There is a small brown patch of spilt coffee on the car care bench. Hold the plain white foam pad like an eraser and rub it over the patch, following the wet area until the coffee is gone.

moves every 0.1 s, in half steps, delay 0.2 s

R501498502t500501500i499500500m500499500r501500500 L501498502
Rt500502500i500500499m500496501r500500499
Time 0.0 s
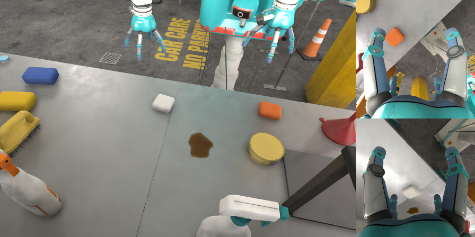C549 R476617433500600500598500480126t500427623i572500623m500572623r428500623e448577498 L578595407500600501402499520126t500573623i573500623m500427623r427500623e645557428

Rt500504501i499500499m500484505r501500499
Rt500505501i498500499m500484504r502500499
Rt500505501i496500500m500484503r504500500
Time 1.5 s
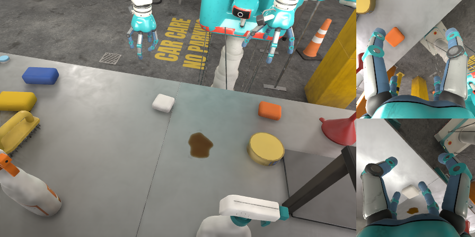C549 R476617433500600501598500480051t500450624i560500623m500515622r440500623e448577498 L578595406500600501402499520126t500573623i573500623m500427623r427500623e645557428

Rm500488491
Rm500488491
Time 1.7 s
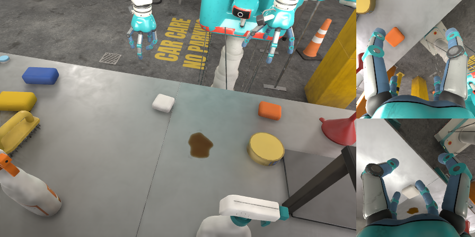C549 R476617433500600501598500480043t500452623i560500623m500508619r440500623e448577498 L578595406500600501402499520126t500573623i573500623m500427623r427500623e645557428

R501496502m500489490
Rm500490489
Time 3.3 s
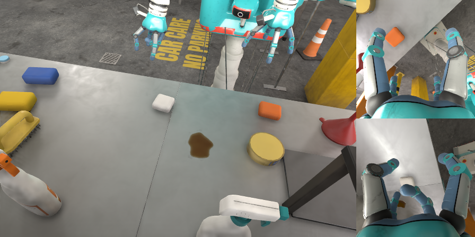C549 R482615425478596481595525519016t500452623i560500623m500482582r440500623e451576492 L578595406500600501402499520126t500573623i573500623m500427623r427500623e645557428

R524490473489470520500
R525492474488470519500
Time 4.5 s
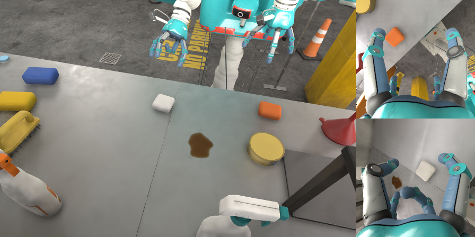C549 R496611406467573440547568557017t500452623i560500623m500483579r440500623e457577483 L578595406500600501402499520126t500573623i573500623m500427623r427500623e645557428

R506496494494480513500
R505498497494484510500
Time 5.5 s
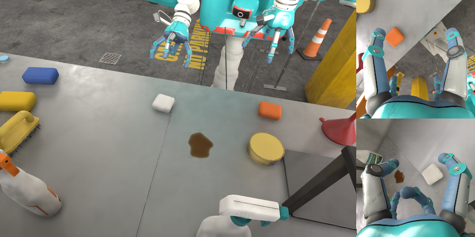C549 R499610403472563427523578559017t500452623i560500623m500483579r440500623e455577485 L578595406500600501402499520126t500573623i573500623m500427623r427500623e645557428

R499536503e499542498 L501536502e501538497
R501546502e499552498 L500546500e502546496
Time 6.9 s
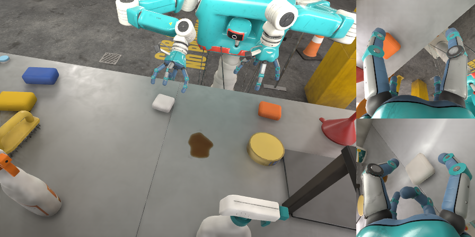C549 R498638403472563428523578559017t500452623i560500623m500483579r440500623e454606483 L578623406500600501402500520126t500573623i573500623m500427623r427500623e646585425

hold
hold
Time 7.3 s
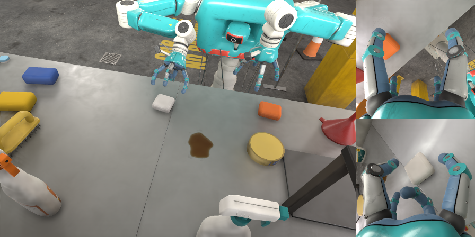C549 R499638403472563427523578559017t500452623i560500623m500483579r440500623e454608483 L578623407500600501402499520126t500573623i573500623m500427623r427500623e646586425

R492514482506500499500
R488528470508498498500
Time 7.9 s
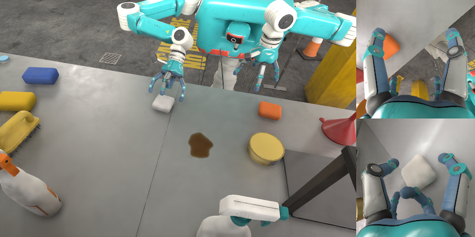C549 R496645397474567431523574563017t500452623i560500623m500483579r440500623e456610481 L578624406500600501402499520126t500573623i573500623m500427623r427500623e646586425

hold
R501498502
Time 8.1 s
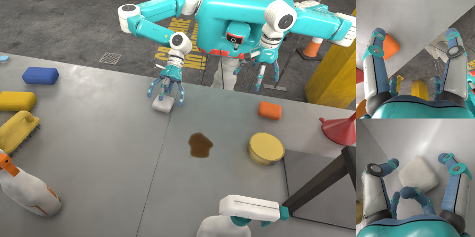C549 R495648394474568432524573564017t500452623i560500623m500483579r440500623e456612480 L578624406500600501402499520126t500573623i573500623m500427623r427500623e646586425

hold
Rt500510500i492500500r508500500
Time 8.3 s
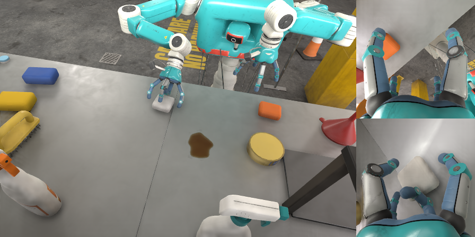C549 R495648394474568431524573564017t500452623i560500623m500483579r440500623e456612480 L578624407500600501402499520126t500573623i573500623m500427623r427500623e646586425

Rt500517501i484500501r516500501
Rt500517501i484500501r516500501
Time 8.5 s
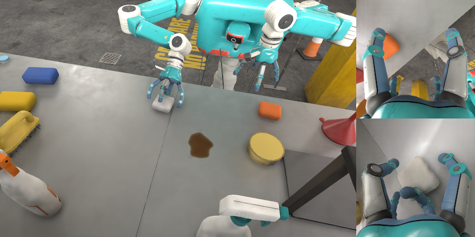C549 R495648394474568431524573564017t500452623i560500623m500483579r440500623e456612480 L578624407500600501402499520126t500573623i573500623m500427623r427500623e646586425

Rt500516500i485500500r515500500
Rt500513499i486500499r514500499
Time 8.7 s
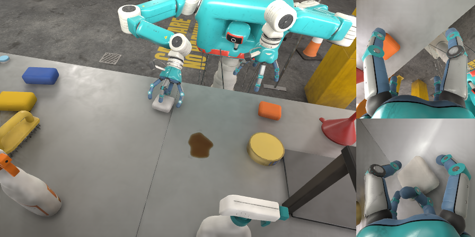C549 R495649394474568431524573564008t500461624i553500624m500483579r447500624e456612480 L578624407500600501402499520126t500573623i573500623m500427623r427500623e646586425

Rt500509499i487500499r513500499
Ri489500499r511500499
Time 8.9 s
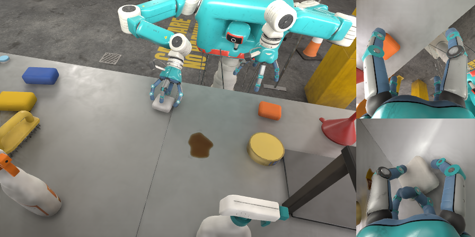C549 R495649394474568431524573564001t500469624i545500624m500483579r455500624e456612480 L578624407500600501402499520126t500573623i573500623m500427623r427500623e646586425

hold
hold
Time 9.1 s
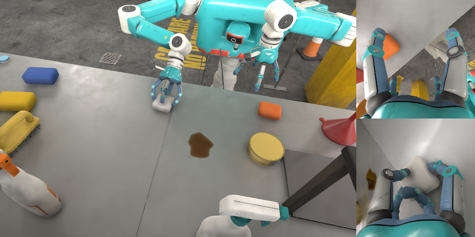C549 R495648394474568431524573564000t500478623i537500624m500483579r463500624e456612480 L578624407500600501402499520126t500573623i573500623m500427623r427500623e646586425

hold
R503486501
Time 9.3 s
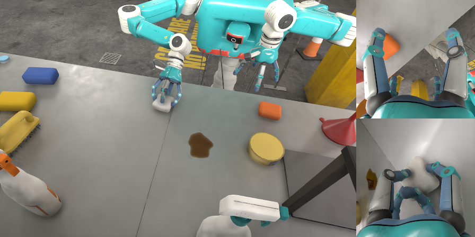C549 R495648394474568431524573564000t500479623i534500624m500483579r466500624e456612480 L578624407500600501402499520126t500573623i573500623m500427623r427500623e646586425

R505472497500498500500
R513458486500492500500
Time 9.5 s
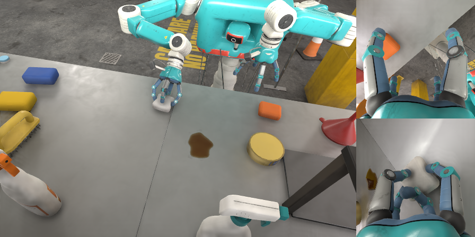C549 R495648394474568431524573564000t500479623i533500624m500483579r467500624e456612480 L578624407500600501402499520126t500573623i573500623m500427623r427500623e646586425

R521452476500486500500
R535462461500480500500
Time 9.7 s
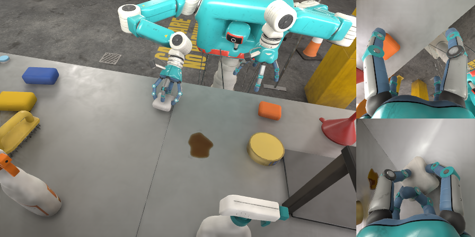C549 R496646394475568431524573564000t500480623i533500624m500483579r467500624e457611480 L578624406500600501402499520126t500573623i573500623m500427623r427500623e646586425

R548478447500478500500
R559490434500476500500
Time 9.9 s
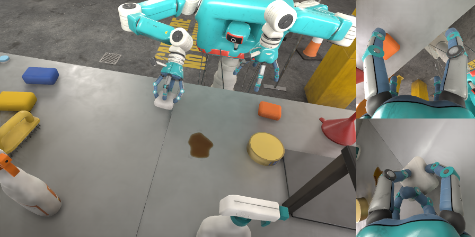C549 R498641391478568430521573565000t500480623i533500624m500483579r467500624e458609478 L578624407500600501402499520126t500573623i573500623m500427623r427500623e646586425

R564498427498476501500
R558510432498476501500
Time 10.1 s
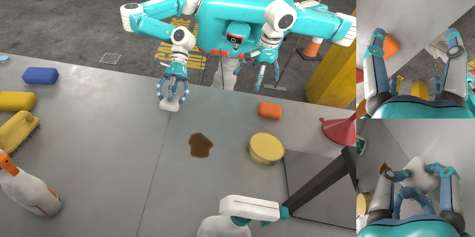C549 R501639387482568429517573566000t500480623i533500624m500483579r467500624e461608474 L578624407500600501402500520126t500573623i573500623m500427623r427500623e646586425

R549520444500476500500
R534520462500480500500
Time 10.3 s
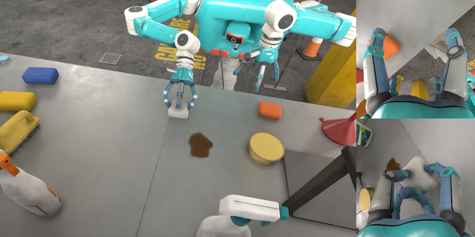C549 R510639377490568427509573568000t500480623i533500624m500483579r467500624e467609469 L578624406500600501402500520126t500573623i573500623m500427623r427500623e646586425

R520514479497484499500
R508506493
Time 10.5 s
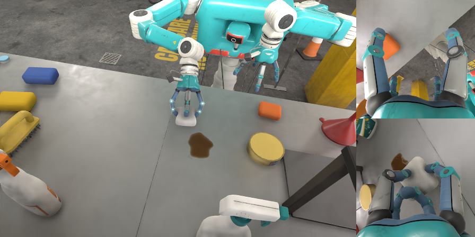C549 R516641370497568427503573568000t500480623i533500624m500483579r467500624e472610465 L578624406500600501402500520126t500573623i573500623m500427623r427500623e646586425

R500500500
R499498503500500500500
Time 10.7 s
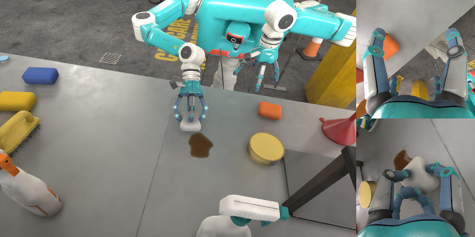C549 R518643367502568427498573568000t500480623i533500624m500483579r467500624e473612464 L578624406500600501402499520126t500573623i573500623m500427623r427500623e646586425

hold
R499498503
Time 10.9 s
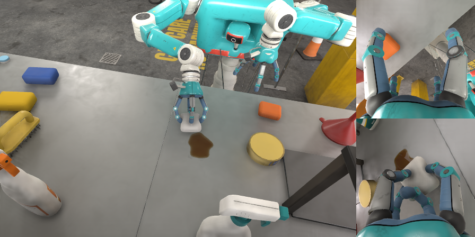C549 R518644367502568426498574568000t500480623i533500624m500483579r467500624e473612464 L578624407500600501402500520126t500573623i573500623m500427623r427500623e646586425

R501510502
R503524501
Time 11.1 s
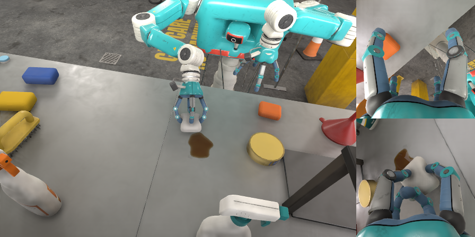C549 R518644367503568426498574568000t500480623i533500624m500483579r467500624e473612464 L578624406500600501402499520126t500573623i573500623m500427623r427500623e646586425

R506528499
R516522496
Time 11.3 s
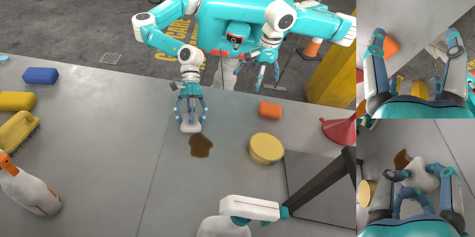C549 R518645367502568426498574568000t500480623i533500624m500483579r467500624e473613464 L578624407500600501402499520126t500573623i573500623m500427623r427500623e646586425

R537510488
R558504481
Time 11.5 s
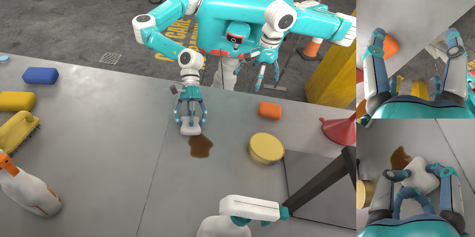C549 R519649367502568427498573568000t500480623i533500624m500483579r467500624e474614464 L578624406500600501402499520126t500573623i573500623m500427623r427500623e646586425

R571502475
R572502473r504500500
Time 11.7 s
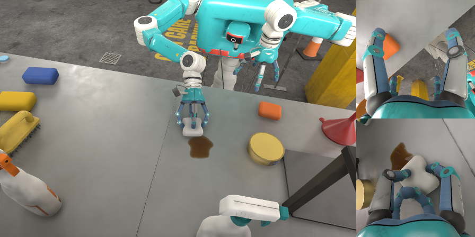C549 R522650366502567426498574567000t500479623i533500624m500483579r468500623e476615462 L578624407500600501402500520126t500573623i573500623m500427623r427500623e646586425

R564500468
R552500461
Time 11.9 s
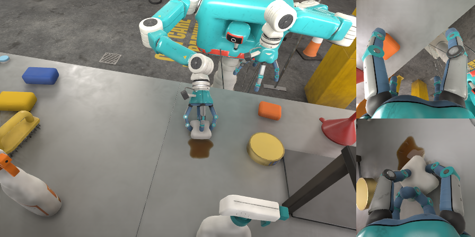C549 R529650363502568426498574568000t500479623i533500624m500483579r468500623e482615458 L578624407500600501402500520126t500573623i573500623m500427623r427500623e646586425

R526500457
R500500461
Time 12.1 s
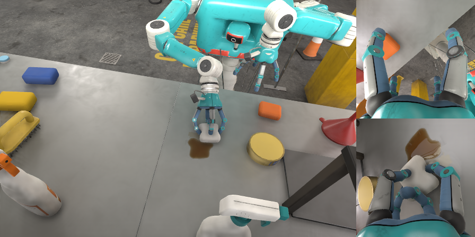C549 R535650360502568426498574568000t500479623i533500624m500483579r468500624e490615455 L578624407500600501402500520126t500573623i573500623m500427623r427500623e646586425

R472500479
R451502503
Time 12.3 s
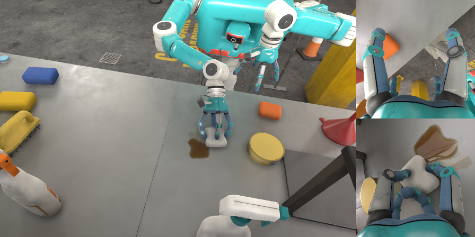C549 R540650355502568426498574568000t500480623i533500624m500483579r468500624e496615453 L578624407500600501402499520126t500573623i573500623m500427623r427500623e646586425

R433502520
R426500528
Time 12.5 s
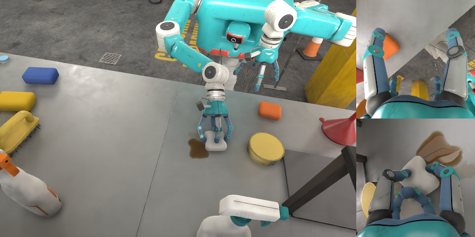C549 R538650352503568426498574568000t500480623i533500624m500483579r467500624e497615452 L578624407500600501402499520126t500573623i573500623m500427623r427500623e646586425

R425500529
R427502526
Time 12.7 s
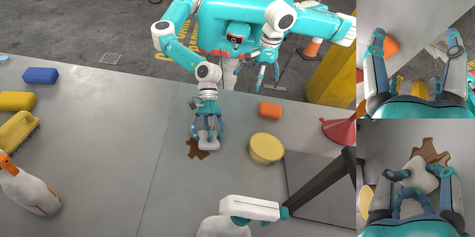C549 R531650354503567426498574567000t500479623i533500624m500483579r467500624e491615454 L578624407500600501402499520126t500573623i573500623m500427623r427500623e646586425

R439502507
R454500485
